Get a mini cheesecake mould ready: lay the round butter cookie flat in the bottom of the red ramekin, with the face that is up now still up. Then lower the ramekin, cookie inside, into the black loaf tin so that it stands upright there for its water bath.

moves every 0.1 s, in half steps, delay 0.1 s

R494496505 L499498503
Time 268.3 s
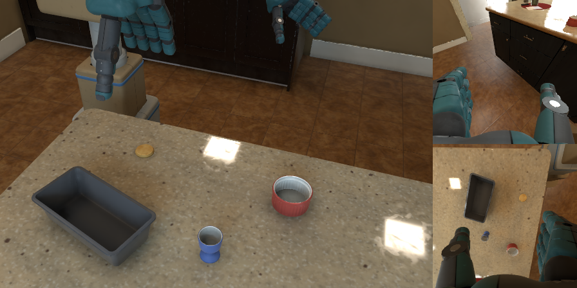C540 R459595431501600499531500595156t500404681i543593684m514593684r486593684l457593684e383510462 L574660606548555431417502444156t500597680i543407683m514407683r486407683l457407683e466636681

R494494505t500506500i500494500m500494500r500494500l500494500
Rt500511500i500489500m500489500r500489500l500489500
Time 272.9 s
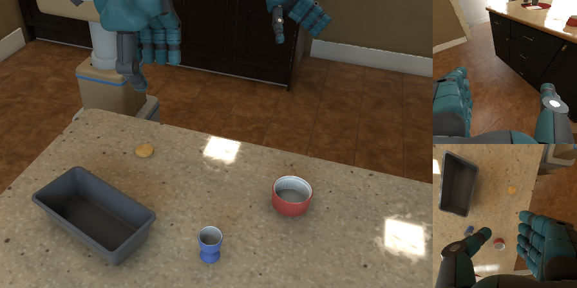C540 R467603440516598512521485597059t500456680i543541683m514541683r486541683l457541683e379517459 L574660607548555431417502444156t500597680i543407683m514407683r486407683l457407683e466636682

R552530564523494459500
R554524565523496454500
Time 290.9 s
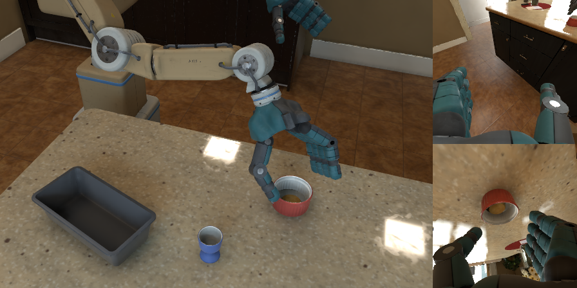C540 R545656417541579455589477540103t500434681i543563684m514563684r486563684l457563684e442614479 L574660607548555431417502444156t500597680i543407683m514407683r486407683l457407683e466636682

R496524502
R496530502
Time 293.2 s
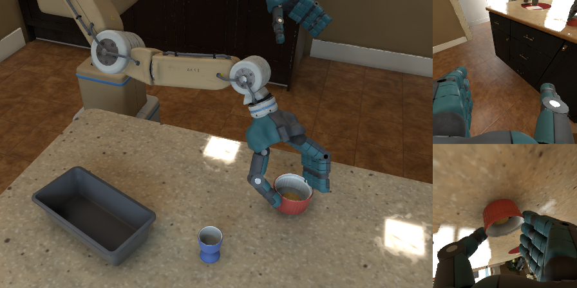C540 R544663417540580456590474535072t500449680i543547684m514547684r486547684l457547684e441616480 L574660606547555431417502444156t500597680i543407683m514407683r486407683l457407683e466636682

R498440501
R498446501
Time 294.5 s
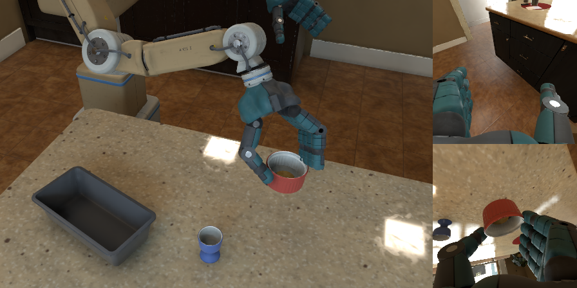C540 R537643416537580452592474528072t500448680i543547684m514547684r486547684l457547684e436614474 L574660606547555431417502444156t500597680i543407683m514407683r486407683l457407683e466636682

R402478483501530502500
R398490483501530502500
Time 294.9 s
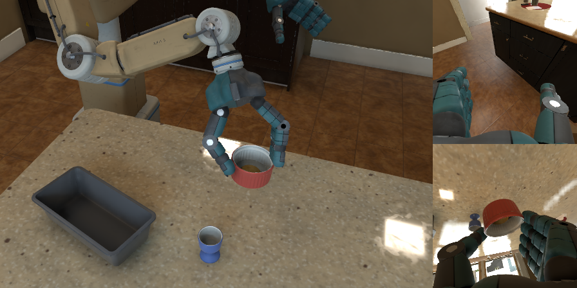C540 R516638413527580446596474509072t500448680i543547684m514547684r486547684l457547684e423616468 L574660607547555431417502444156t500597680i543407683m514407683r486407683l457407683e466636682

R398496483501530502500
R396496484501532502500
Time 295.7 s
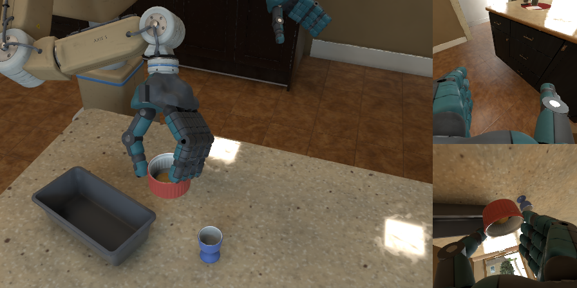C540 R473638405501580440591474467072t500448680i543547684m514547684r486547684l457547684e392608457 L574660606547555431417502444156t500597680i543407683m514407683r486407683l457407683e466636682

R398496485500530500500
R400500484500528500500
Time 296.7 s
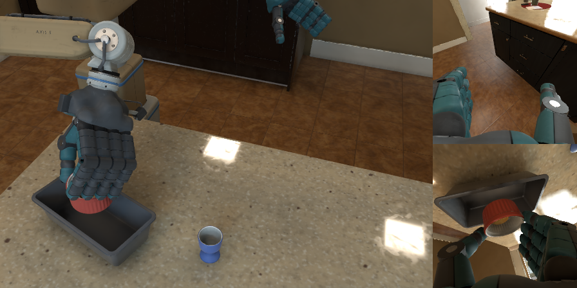C540 R436641399479580444573474436072t500448680i543547684m514547684r486547684l457547684e368586451 L574660606547555431417502444156t500597680i543407683m514407683r486407683l457407683e466636682

hold
hold
R495510498
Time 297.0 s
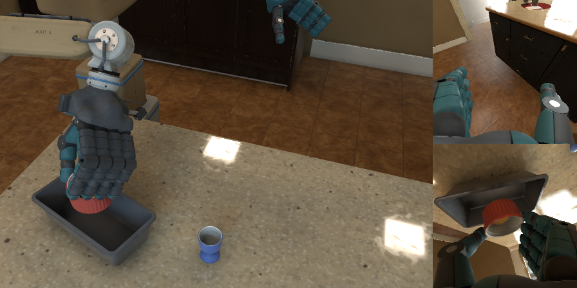C540 R436641399479580444572474436072t500448680i543547684m514547684r486547684l457547684e368586451 L574660606548555431417502444156t500597680i543407683m514407683r486407683l457407683e466636682

R493528494
R494544496
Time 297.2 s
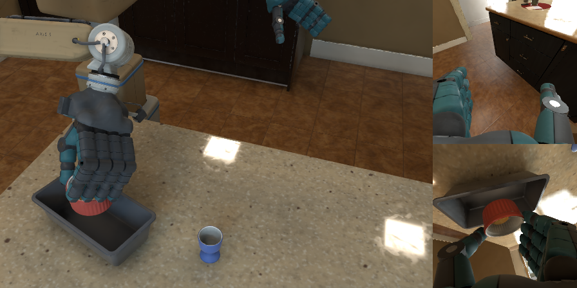C540 R436643398478580444572474436072t500448680i543547684m514547684r486547684l457547684e368587451 L574660606548555431417502444156t500597680i543407683m514407683r486407683l457407683e466636682

R496550502
R497552503
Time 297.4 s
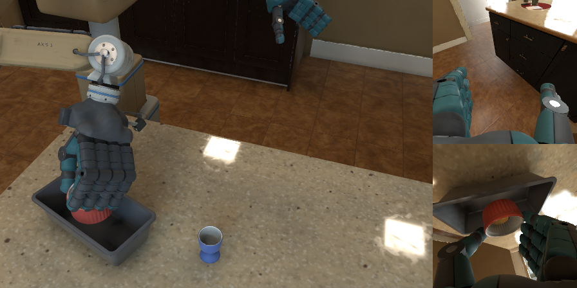C540 R436649397478580444572475436072t500448680i543547684m514547684r486547684l457547684e368592453 L574660606548555431417502444156t500597680i543407683m514407683r486407683l457407683e466636682

R498550505
R498540505
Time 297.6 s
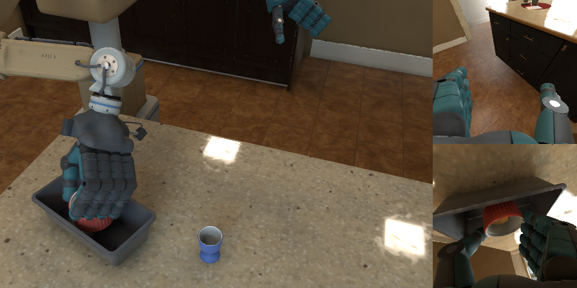C540 R435655397478580444572475436072t500448680i543547684m514547684r486547684l457547684e369598455 L574660606548555431417502444156t500597680i543407683m514407683r486407683l457407683e466636682

R500528504
R499518503
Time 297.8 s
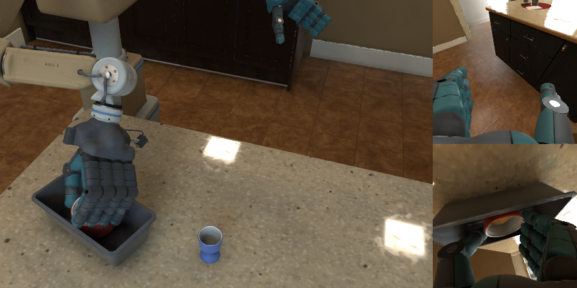C540 R436660397478580444573475436072t500448680i543547684m514547684r486547684l457547684e369603457 L574660606548555431417502444156t500597680i543407683m514407683r486407683l457407683e466636682

R497514503
hold
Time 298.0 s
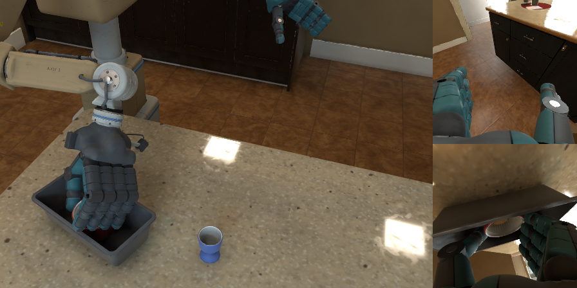C540 R436662397478580444573474436072t500448680i543547684m514547684r486547684l457547684e370605459 L574660606548555431417502444156t500597680i543407683m514407683r486407683l457407683e466636682

R497500503
hold
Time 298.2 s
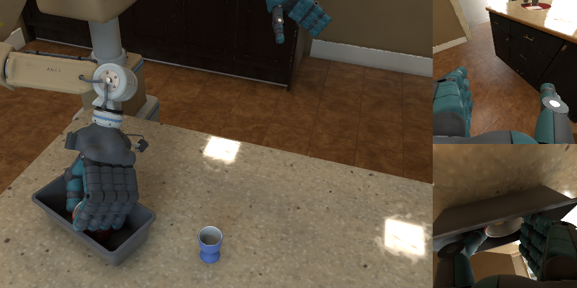C540 R436663398479580443573474436072t500448680i543547684m514547684r486547684l457547684e370606459 L574660607548555431417502444156t500597680i543407683m514407683r486407683l457407683e466636682

hold
Rt500511499i500495499m500495499r500496499l500496499
Rt500504500i500498500m500498500r500499500l500499500
Rt500499500i500501500m500501500r500501500l500501500
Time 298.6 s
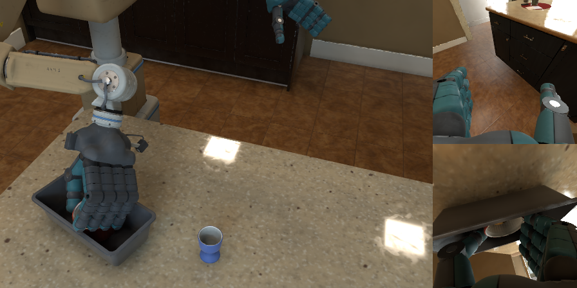C540 R436663397479580443572474436073t500448680i543547684m514547684r486547684l457547684e370606459 L574660606548555431417502444156t500597680i543407683m514407683r486407683l457407683e466636681

Rt500499500i500501500m500501500r500501500l500501500
Rt500498500i500502500m500502500r500502500l500502500
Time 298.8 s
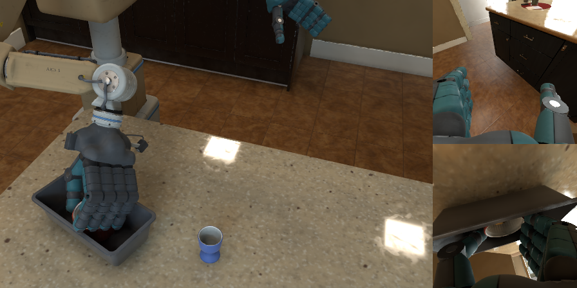C540 R436663397479580443572474436074t500447680i543547684m514547684r486547684l457547684e369606459 L574660606548555431417502444156t500597680i543407683m514407683r486407683l457407683e466636681

Rt500498500i500503500m500503500r500503500l500503500
Rt500495500i500507500m500507500r500507500l500507500
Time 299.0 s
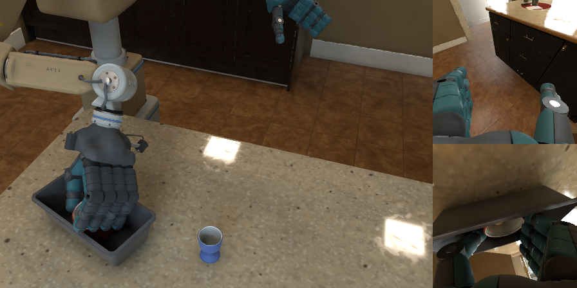C540 R436663397479580443573474436076t500446680i543548684m514548684r486548684l457548684e369606459 L574660606548555431417502444156t500597680i543407683m514407683r486407683l457407683e466636681

R499498503500502500500t500489500i500511500m500513500r500511500l500511500
Rt500488500m500513500
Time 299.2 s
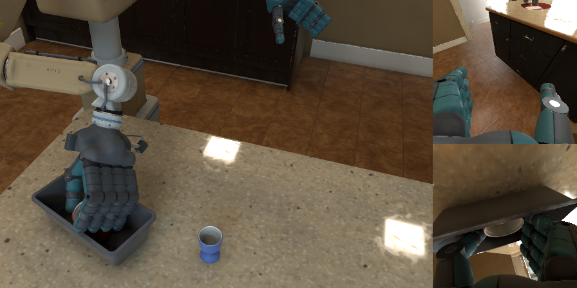C540 R435663397479580443573474436080t500444680i543551684m514551684r486551684l457551684e370606459 L574660606548555431417502444156t500597680i543407683m514407683r486407683l457407683e466636681

Rt500494500m500507500
Rt500498500m500502500
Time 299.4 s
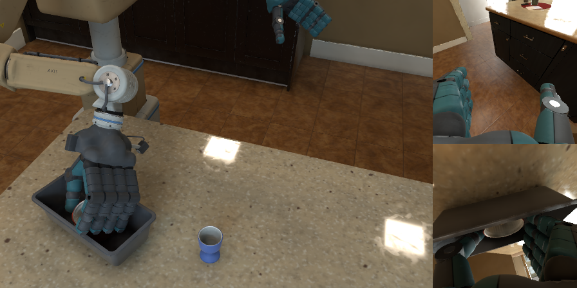C540 R436663397478580444572474436094t500439680i543558684m514558684r486558684l457558684e370607459 L574660606548555431417502444156t500597680i543407683m514407683r486407683l457407683e466636681

Rt500501500
R496492502
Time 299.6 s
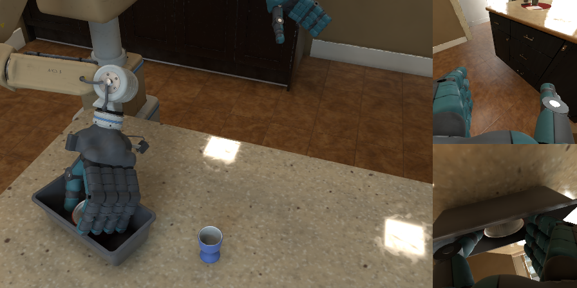C540 R436663397478580444572474436098t500436680i543560684m514560684r486560684l457560684e370607459 L574660606548555431417502444156t500597680i543407683m514407683r486407683l457407683e466636682

R496482502
R497468503
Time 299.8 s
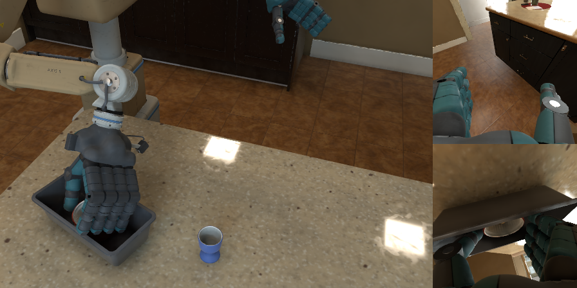C540 R435663397478580444572474436098t500436680i543560684m514560684r486560684l457560684e370606459 L574660606548555431417502444156t500597680i543407683m514407683r486407683l457407683e466636682

R499450503
R499438503
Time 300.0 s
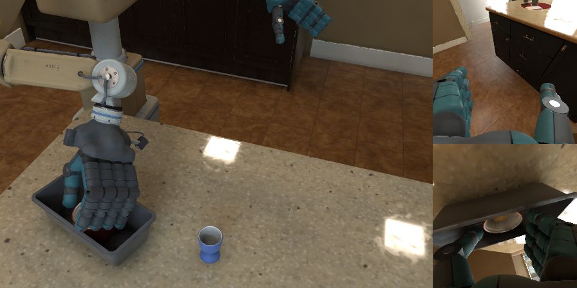C540 R436659398479580443572474436097t500437680i543560684m514560684r486560684l457560684e369604458 L574660606548555431417502444156t500597680i543407683m514407683r486407683l457407683e466636682

R501430511
R505424520
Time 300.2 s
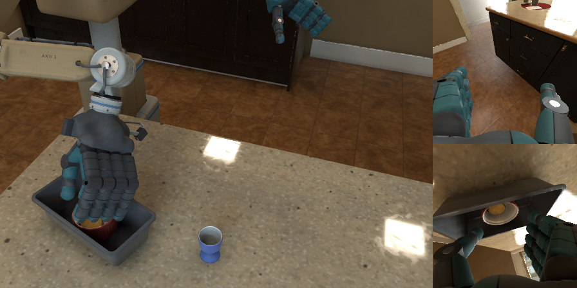C540 R436652398479580443572474436097t500437680i543560684m514560684r486560684l457560684e369598455 L574660606548555431417502444156t500597680i543407683m514407683r486407683l457407683e466636682

R511418533
R514416544
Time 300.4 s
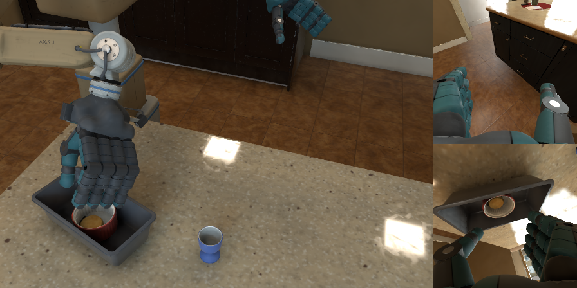C540 R437644400479580443572474436097t500437680i543560684m514560684r486560684l457560684e368592453 L574660606548555431417502444156t500597680i543407683m514407683r486407683l457407683e466636682

R515418548
R514426544
